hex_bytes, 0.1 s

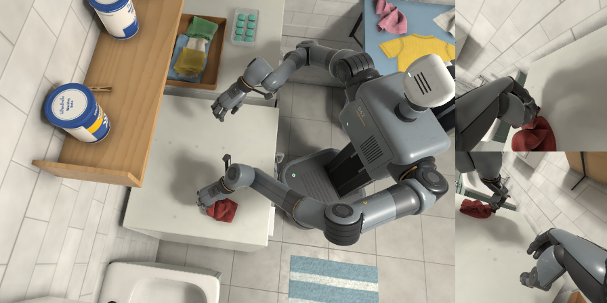R -3 1090 539, -16 98 -9, -83 -18 -52, 40, tips 17 19 123, 26 75 124, 6 75 124, -15 75 121. L -78 1179 227, -8 99 -8, 90 10 42, 0, tips 17 -46 120, 24 -54 123, 6 -58 124, -13 -52 121. Base. Camera 2095, 0 94 33, 100 0 0

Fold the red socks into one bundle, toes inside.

8008008008008008009638008008008008008008008008008008008007F280F7D77FD8488A4FFF800800800800800800800800800800800800800800800
